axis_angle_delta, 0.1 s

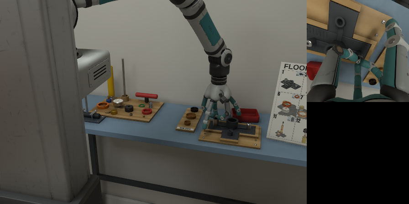R 572 -371 810, 0 0 -100, 62 78 0, 11, tips 0 -14 133, 97 -31 142, 9 11 133, -8 10 133, -96 -31 141. Base. Camera -592 -443 1356, 89 26 -38, 27 -96 -2

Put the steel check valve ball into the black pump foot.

position: 0.0 0.0 1.6; rotation: 0.08 0.12 0.99 0.5; gripper: 1.6; thumb: 0.0 -0.4 0.0; index: 0.0 0.0 0.0; middle: 0.2 0.2 0.0; ring: -0.2 0.2 0.0; little: 0.0 0.0 0.0
base: 0.0 0.0 0.0
